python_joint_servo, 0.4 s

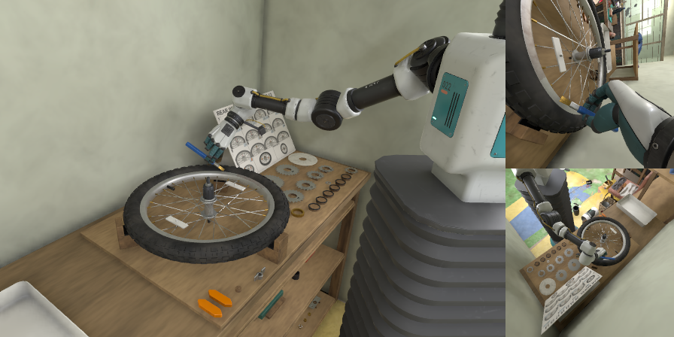R joints 39 39 49 75 -75 -120, 570 -492 935, 56 -12 -82, 20 98 0, 8, tips 15 35 124, 23 58 125, 6 59 125, -10 43 56, -22 42 51. Torso joints 444. Base. Camera 484 656 1477, -5 -89 -45, -100 4 4
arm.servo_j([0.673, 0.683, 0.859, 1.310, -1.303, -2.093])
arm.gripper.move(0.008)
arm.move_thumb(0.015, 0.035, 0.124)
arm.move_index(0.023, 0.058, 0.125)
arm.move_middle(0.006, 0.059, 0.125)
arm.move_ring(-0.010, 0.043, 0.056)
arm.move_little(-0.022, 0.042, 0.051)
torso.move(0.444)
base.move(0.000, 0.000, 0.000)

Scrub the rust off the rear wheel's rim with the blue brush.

arm.servo_j([0.670, 0.685, 0.873, 1.307, -1.302, -2.079])
arm.gripper.move(0.000)
arm.move_thumb(0.020, 0.061, 0.113)
arm.move_index(0.020, 0.042, 0.119)
arm.move_middle(0.006, 0.048, 0.120)
arm.move_little(-0.021, 0.041, 0.051)
